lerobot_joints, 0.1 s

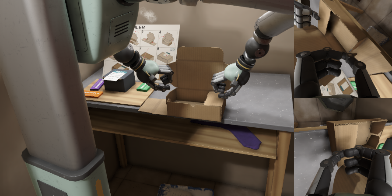R joints 65 63 -93 97 -49 12 19, 470 -260 81, 2 50 -87, -21 85 49, 0, tips 0 2 144, 23 11 109, 0 11 108, -23 11 108. L joints 81 19 -129 123 -13 -58 109, 400 -56 116, 50 -45 -74, -48 57 -67, 0, tips 0 0 145, 23 -11 108, 0 -11 108, -23 -11 108. Torso joints 840. Base. Camera -510 -555 594, 75 49 -45, 51 -86 -9
{"right_j1.pos": 65.1, "right_j2.pos": 63.3, "right_j3.pos": -93.4, "right_j4.pos": 96.9, "right_j5.pos": -49.4, "right_j6.pos": 11.7, "right_j7.pos": 18.9, "right_grip.pos": 0, "right_thumb_x.pos": 0.0, "right_thumb_y.pos": 1.7, "right_thumb_z.pos": 143.6, "right_index_x.pos": 23.0, "right_index_y.pos": 10.9, "right_index_z.pos": 108.6, "right_middle_x.pos": 0.0, "right_middle_y.pos": 10.7, "right_middle_z.pos": 108.0, "right_ring_x.pos": -23.0, "right_ring_y.pos": 11.1, "right_ring_z.pos": 108.3, "left_j1.pos": 80.9, "left_j2.pos": 19.1, "left_j3.pos": -128.6, "left_j4.pos": 123.4, "left_j5.pos": -13.3, "left_j6.pos": -58.4, "left_j7.pos": 108.7, "left_grip.pos": 0, "left_thumb_x.pos": 0.0, "left_thumb_y.pos": -0.3, "left_thumb_z.pos": 144.9, "left_index_x.pos": 23.0, "left_index_y.pos": -10.7, "left_index_z.pos": 108.0, "left_middle_x.pos": 0.0, "left_middle_y.pos": -11.4, "left_middle_z.pos": 108.0, "left_ring_x.pos": -23.0, "left_ring_y.pos": -10.8, "left_ring_z.pos": 108.4, "t1.pos": 839.9, "forward.pos": 0.0, "left.pos": 0.0, "turn_left.pos": 0.0}

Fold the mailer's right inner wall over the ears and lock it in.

{"right_j1.pos": 64.3, "right_j2.pos": 62.7, "right_j3.pos": -93.9, "right_j4.pos": 95.6, "right_j5.pos": -48.7, "right_j6.pos": 11.4, "right_j7.pos": 18.4, "right_grip.pos": 18, "right_thumb_x.pos": 0.0, "right_thumb_y.pos": -29.3, "right_thumb_z.pos": 152.6, "right_index_x.pos": 23.0, "right_index_y.pos": 10.8, "right_index_z.pos": 108.6, "right_middle_x.pos": 0.0, "right_middle_y.pos": 10.8, "right_middle_z.pos": 107.9, "right_ring_x.pos": -23.0, "right_ring_y.pos": 10.9, "right_ring_z.pos": 108.7, "left_j1.pos": 81.2, "left_j2.pos": 18.2, "left_j3.pos": -130.9, "left_j4.pos": 121.1, "left_j5.pos": -4.2, "left_j6.pos": -55.2, "left_j7.pos": 94.9, "left_grip.pos": 0, "left_thumb_x.pos": 0.0, "left_thumb_y.pos": 0.5, "left_thumb_z.pos": 145.1, "left_index_x.pos": 23.0, "left_index_y.pos": -10.5, "left_index_z.pos": 108.3, "left_middle_x.pos": 0.0, "left_middle_y.pos": -11.8, "left_middle_z.pos": 108.6, "left_ring_x.pos": -23.0, "left_ring_y.pos": -10.7, "left_ring_z.pos": 108.7, "t1.pos": 839.3, "forward.pos": 0.1, "left.pos": 0.0, "turn_left.pos": 0.0}
